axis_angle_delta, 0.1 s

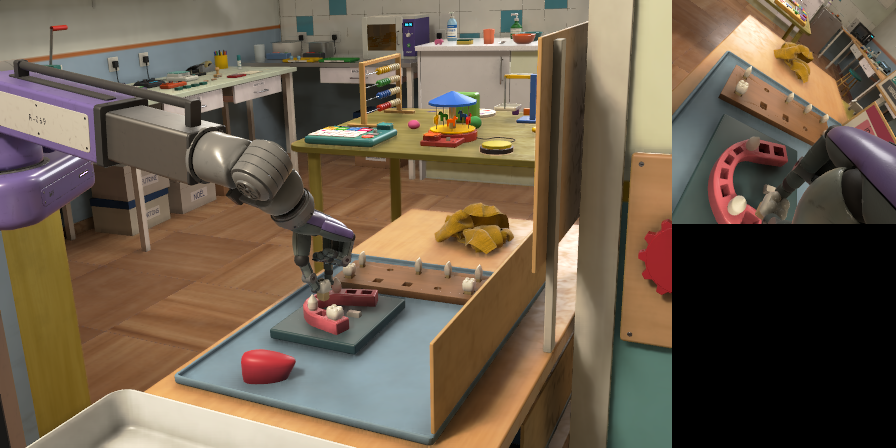R 655 -229 98, 1 0 -100, 66 75 0, 0, tips 15 32 122, 16 62 122, 7 33 70, -8 28 64, -17 31 57. Base. Camera 786 -1348 539, -9 95 -30, 100 8 -5

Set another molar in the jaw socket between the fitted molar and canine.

position: -0.2 -0.2 -1.6; rotation: 0.03 0.40 0.92 1.8; gripper: 0.0; thumb: 0.2 1.6 -0.6; index: 0.2 -1.2 -0.3; middle: 0.0 0.0 0.0; ring: 0.0 0.0 -0.1; little: 0.0 0.0 0.1
base: 0.0 0.0 0.0
